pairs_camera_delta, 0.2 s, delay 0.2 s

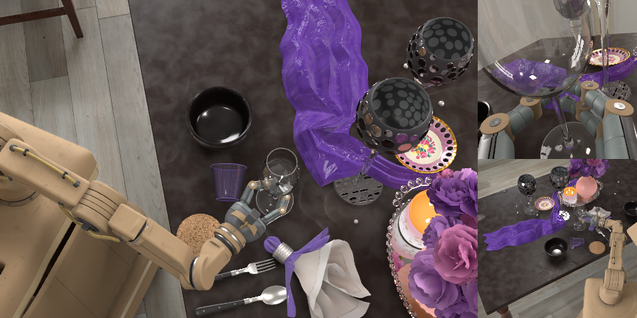R 74 56 1243, 66 -67 35, 73 68 -8, 8, tips 0 -12 122, 10 12 123, -10 8 123. Camera 1316, 2 -39 -92

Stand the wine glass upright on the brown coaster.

position x=-52 y=+44 z=-42 rotation rx=+0.0 ry=-0.9 rz=-2.0 grip=-8 thumb thumb_x=+0 thumb_y=+5 thumb_z=-2 index index_x=+0 index_y=-4 index_z=-2 middle middle_x=+0 middle_y=-5 middle_z=-2
